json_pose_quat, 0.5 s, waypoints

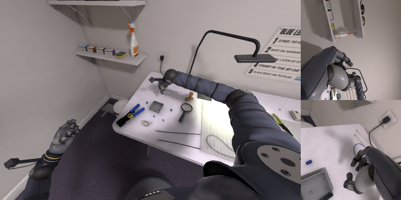R 628 -294 841, 0 0 -100, 98 -19 0, 8, tips 18 30 107, 18 63 108, 6 43 74, -10 40 66, -22 39 60. L 447 212 942, -7 -82 57, -100 9 0, 19, tips 15 -22 124, 16 -70 125, 7 -43 74, -10 -40 66, -21 -39 59. Base. Head -20 46. Camera 126 -28 1328, 66 -24 -72, -34 -94 0
{"right": {"position": [0.628, -0.294, 0.841], "rotation": [0.000, 0.770, 0.638, 0.000], "gripper": 0.008, "thumb": [0.018, 0.030, 0.107], "index": [0.018, 0.063, 0.108], "middle": [0.006, 0.043, 0.074], "ring": [-0.010, 0.040, 0.066], "little": [-0.022, 0.039, 0.060]}, "left": {"position": [0.447, 0.212, 0.942], "rotation": [0.655, 0.311, -0.341, 0.599], "gripper": 0.019, "thumb": [0.015, -0.022, 0.124], "index": [0.016, -0.070, 0.125], "middle": [0.007, -0.043, 0.074], "ring": [-0.010, -0.040, 0.066], "little": [-0.021, -0.039, 0.059]}, "base": [0.000, 0.000, 0.000], "head": [-0.351, 0.799]}

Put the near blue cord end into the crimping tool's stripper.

{"right": {"position": [0.660, -0.411, 0.820], "rotation": [0.002, 0.861, 0.508, -0.001], "gripper": 0.002, "thumb": [0.018, 0.032, 0.106], "index": [0.018, 0.062, 0.107], "middle": [0.006, 0.043, 0.075], "ring": [-0.010, 0.040, 0.067], "little": [-0.021, 0.039, 0.060]}, "left": {"position": [0.447, 0.211, 0.942], "gripper": 0.009, "thumb": [0.015, -0.030, 0.123], "index": [0.015, -0.063, 0.124], "middle": [0.006, -0.043, 0.070], "ring": [-0.010, -0.040, 0.063], "little": [-0.021, -0.039, 0.057]}, "head": [-0.349, 0.798]}
